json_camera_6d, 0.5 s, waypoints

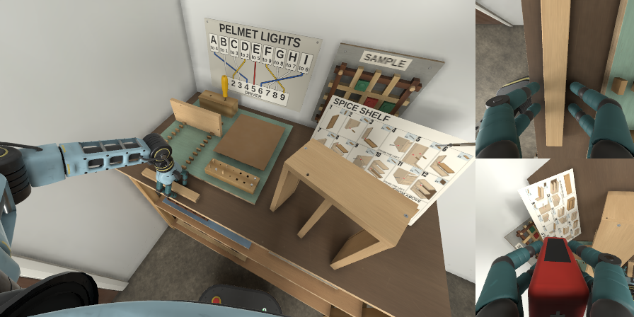R 439 -24 257, 8 -1 100, -72 69 6, 34, tips 19 -23 130, 19 27 130, -19 24 130, -19 -25 131. L -236 106 728, -1 62 79, 46 -70 55, 43, tips 19 30 131, 19 -30 131, -19 -30 131, -19 30 131. Base. Head 8 52. Camera 656, 0 -62 -79
{"right": {"position": [0.439, -0.024, 0.257], "rotation": [0.691, 0.721, -0.048, -0.719, 0.692, 0.064], "gripper": 0.034, "thumb": [0.019, -0.023, 0.130], "index": [0.019, 0.027, 0.130], "middle": [-0.019, 0.024, 0.130], "ring": [-0.019, -0.025, 0.131]}, "left": {"position": [-0.236, 0.106, 0.728], "rotation": [-0.886, -0.369, 0.280, 0.463, -0.695, 0.550], "gripper": 0.043, "thumb": [0.019, 0.030, 0.131], "index": [0.019, -0.030, 0.131], "middle": [-0.019, -0.030, 0.131], "ring": [-0.019, 0.030, 0.131]}, "base": [0.000, 0.000, 0.000], "head": [0.139, 0.906]}

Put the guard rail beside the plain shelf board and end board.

{"right": {"position": [0.438, -0.024, 0.256], "rotation": [0.691, 0.721, -0.047, -0.718, 0.693, 0.065], "gripper": 0.019, "thumb": [0.018, 0.013, 0.112], "index": [0.022, -0.028, 0.083], "middle": [-0.016, -0.028, 0.085], "ring": [-0.016, 0.030, 0.085]}, "left": {"position": [-0.236, 0.106, 0.729], "rotation": [-0.886, -0.369, 0.279, 0.463, -0.696, 0.549], "gripper": 0.033, "thumb": [0.019, 0.023, 0.131], "index": [0.019, -0.025, 0.131], "middle": [-0.019, -0.023, 0.131], "ring": [-0.019, 0.025, 0.131]}, "base": [0.000, 0.000, 0.000], "head": [0.138, 0.906]}
